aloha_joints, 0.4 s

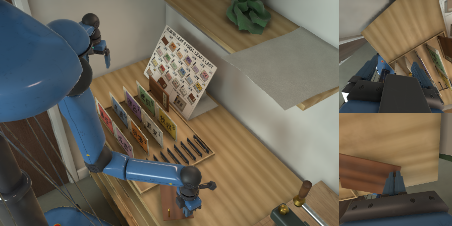R joints 75 -1 96 0 -94 138, 170 -553 872, 0 0 -100, -55 -83 0, 6. L joints -10 30 80 0 -110 25, 597 124 1026, 0 0 -100, 26 -96 0, 94. Torso joints 806. Base. Camera -505 -810 2136, 62 31 -72, 46 -89 1
[-0.174, 0.522, 1.400, 0.001, -1.920, 0.441, 1.00, 1.310, -0.022, 1.672, 0.000, -1.645, 2.415, 0.06, 0.806, 0.000, 0.000, 0.000]

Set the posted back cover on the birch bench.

[-0.174, 0.522, 1.400, 0.001, -1.919, 0.441, 1.00, 1.362, -0.024, 1.567, -0.001, -1.538, 2.518, 0.00, 0.807, 0.000, 0.000, 0.000]
